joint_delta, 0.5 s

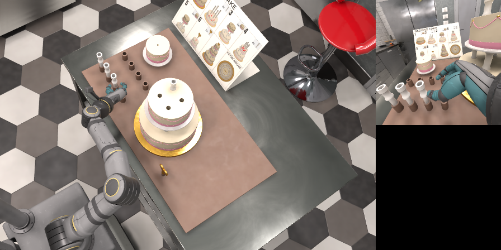R joints 10 54 77 107 53 -55 -18, 474 409 142, 27 76 -59, 94 -33 1, 21, tips 13 16 104, 13 62 105, 5 36 63. Torso joints 538. Base. Camera 201 -299 1570, 27 28 -92, 83 -55 8

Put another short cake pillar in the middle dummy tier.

R471516480479486497506501t500500500i500501500m500500500 B500500500
